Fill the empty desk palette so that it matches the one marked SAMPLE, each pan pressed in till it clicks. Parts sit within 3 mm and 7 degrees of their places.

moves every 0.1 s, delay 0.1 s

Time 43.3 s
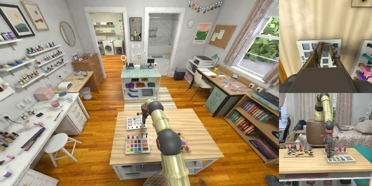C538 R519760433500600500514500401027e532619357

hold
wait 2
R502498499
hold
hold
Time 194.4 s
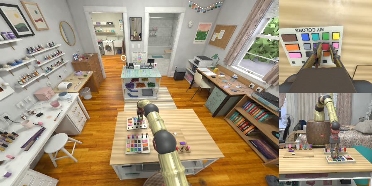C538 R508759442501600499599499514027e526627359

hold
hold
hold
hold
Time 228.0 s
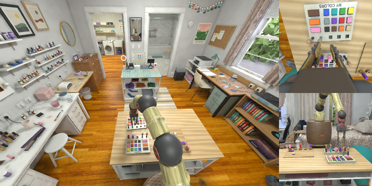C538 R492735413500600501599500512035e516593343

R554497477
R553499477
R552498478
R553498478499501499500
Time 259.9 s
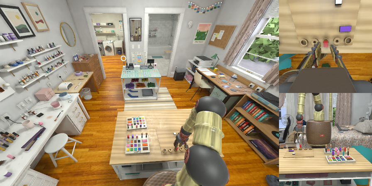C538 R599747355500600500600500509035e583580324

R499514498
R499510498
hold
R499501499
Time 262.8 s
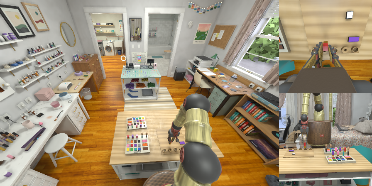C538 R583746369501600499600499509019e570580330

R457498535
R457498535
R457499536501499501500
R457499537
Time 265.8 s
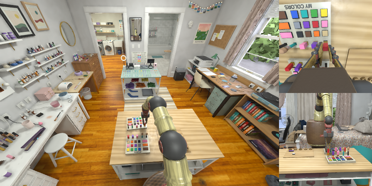C538 R520749423500600500599500513019e532603351

R500510499
R500509500
R501505499
hold
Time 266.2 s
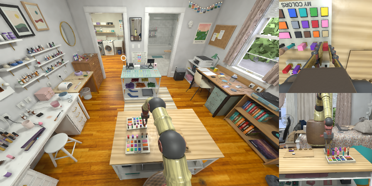C538 R520753423500600499599500514019e532606352

hold
hold
hold
R500503499
R500508499
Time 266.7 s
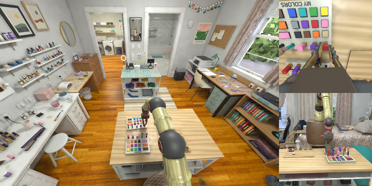C538 R520753423500600500599500514019e532606353

R501508499
R501502499
hold
hold
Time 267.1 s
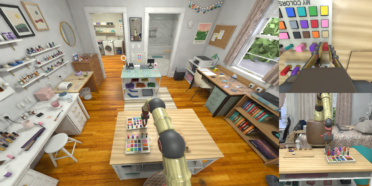C538 R520755423500600500599500514019e532608354

R501501499500500500516
hold
hold
Re497503505
hold
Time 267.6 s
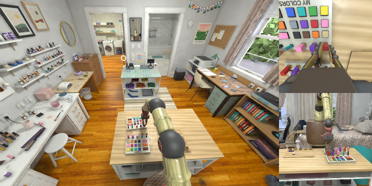C538 R520756423500600500599500514021e532608354

hold
R500497498
hold
R500492499
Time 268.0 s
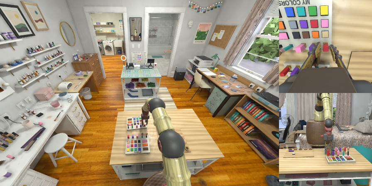C538 R520756422500600500599500514035e532608353

R501482500
R501471500
R501465499
R499463500
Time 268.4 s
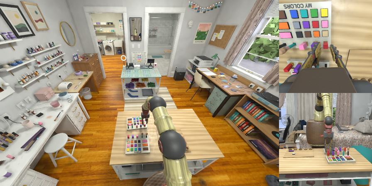C538 R520750423500600500599500514035e532604352

R496463503
R492465506
R487469510
R481475514
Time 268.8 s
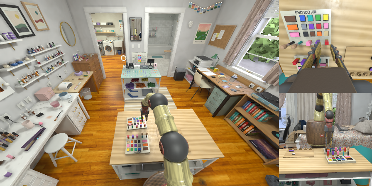C538 R518734425500600500599500514035e532595348

R477481517
R480488515
R488494509
R496497503
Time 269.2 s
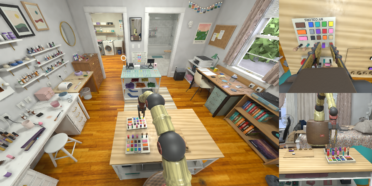C538 R510728430500600500599500514035e528595349

hold
hold
hold
hold
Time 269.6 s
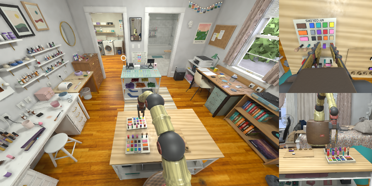C538 R509728431500600500599500514035e527595349

R489499503500500500481
R476499507
R462502512
R457506514
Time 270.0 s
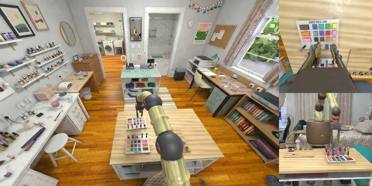C538 R502728434500600499599500514034e525598350

R458520513
R465532511501500500500
R479546505
R491550503
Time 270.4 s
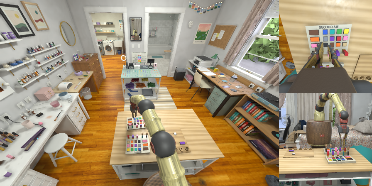C538 R487738439501600499599499514016e516611353

R499547499
R501538498
R502524498
R502514498
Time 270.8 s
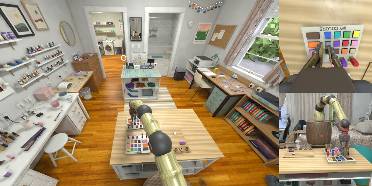C538 R485756439501600499599499514016e513626356

R502504499
R502501499
hold
hold
hold
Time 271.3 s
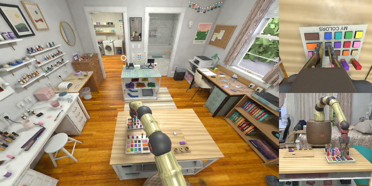C538 R485759439500600500599500514016e514630357

hold
hold
R502498498
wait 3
R501501498
R501505498
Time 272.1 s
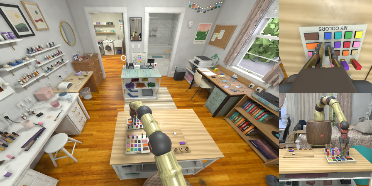C538 R486759439500600500599500514016e514629357

R501512498
R501516499
R501512499
R501512499
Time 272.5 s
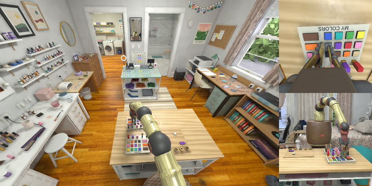C538 R485762440501600500599499514016e513632358

hold
hold
R500495499500500501540
R501477499500500502540
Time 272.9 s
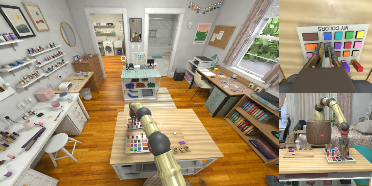C537 R485762441502600500599498513016e512634360

R501457499500500502540
R505443497501500501540
R515443490500500501537
R528450486
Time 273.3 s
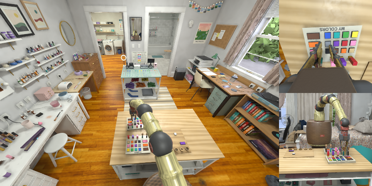C538 R486749438500600500599500513031e515621354

R538464483
R541477483
R535488485
R525492489
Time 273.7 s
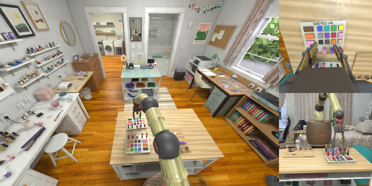C538 R497735434499600501599500513060e522603351

R513496493
R505497497500500499500
hold
hold
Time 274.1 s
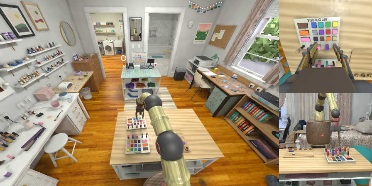C538 R505733431500600500599500513060e525599350

R501498499500500500540
R501498499500500500540
R501498499500500500540
R501498499500500500540
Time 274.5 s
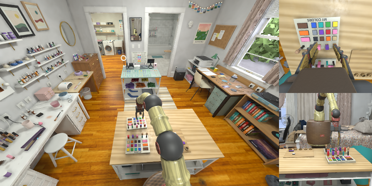C538 R505733430500600500599500513061e525599350

R501498499500500500540
R501498499500500500540
R501498499500500500540
R502498499500500500537
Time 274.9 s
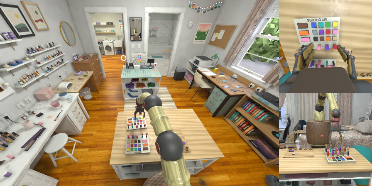C538 R505733431500600500599500513093e525599350

hold
hold
hold
hold
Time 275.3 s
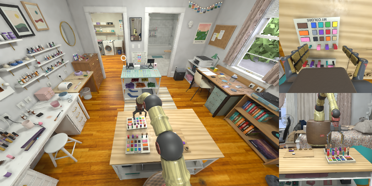C538 R505733431500600500599500513125e525599350

hold
hold
hold
hold
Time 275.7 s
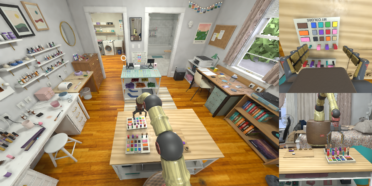C538 R505733431500600500599500513125e525599350

hold
hold
hold
hold
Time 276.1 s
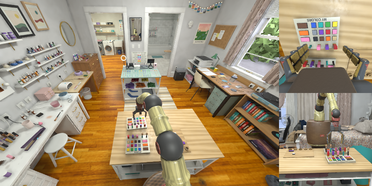C538 R505733431501600500599500513125e525599350

done
